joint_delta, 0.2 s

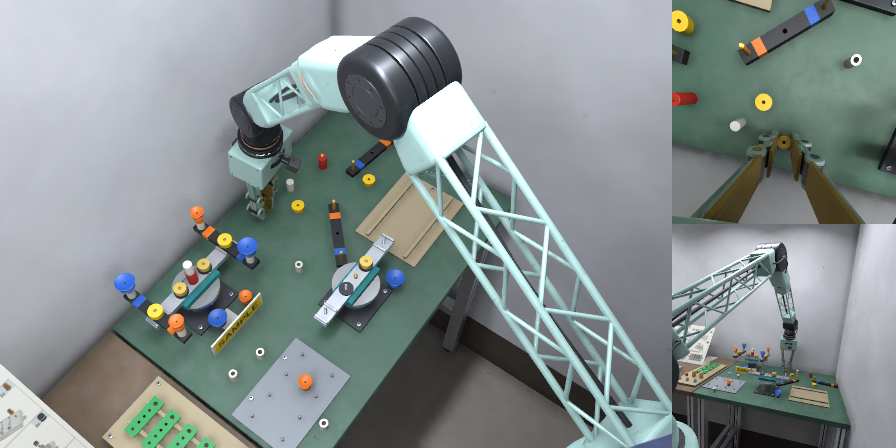R joints 12 52 87 3 35 -22, 929 -172 27, 10 2 -99, -13 99 0, 23. Torso joints 151. Base. Camera 240 432 1312, 34 -43 -84, -80 -60 -1

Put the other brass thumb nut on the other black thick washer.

R499486499498516502491 B500500500
